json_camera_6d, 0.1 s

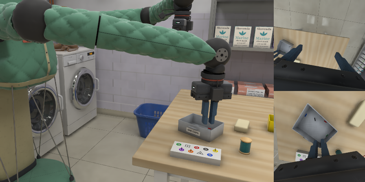R 223 90 763, -2 96 28, 99 -2 14, 12. L 183 -181 1038, -2 96 28, 42 -25 87, 110. Camera 1157, 1 -96 -28
{"right": {"position": [0.223, 0.090, 0.763], "rotation": [-0.143, -0.275, 0.951, 0.990, -0.025, 0.142], "gripper": 0.012}, "left": {"position": [0.183, -0.181, 1.038], "rotation": [-0.909, -0.130, 0.397, 0.417, -0.247, 0.875], "gripper": 0.110}}

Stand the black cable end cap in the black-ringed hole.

{"right": {"position": [0.221, 0.086, 0.779], "rotation": [-0.126, -0.276, 0.953, 0.992, -0.019, 0.126], "gripper": 0.012}, "left": {"position": [0.184, -0.181, 1.038], "rotation": [-0.909, -0.129, 0.397, 0.417, -0.248, 0.875], "gripper": 0.110}}
